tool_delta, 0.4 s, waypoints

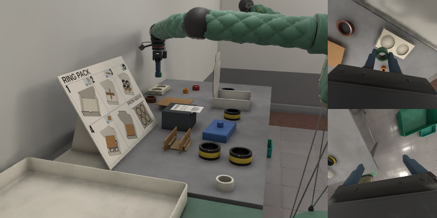R 487 208 2099, 0 100 0, 41 0 91, 110. L -27 340 1744, 1 100 0, 7 0 100, 33. Base. Camera 457, 0 29 96, 100 -1 0

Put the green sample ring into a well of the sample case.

R500500500500500500500 L510520544500501501492 B500500500
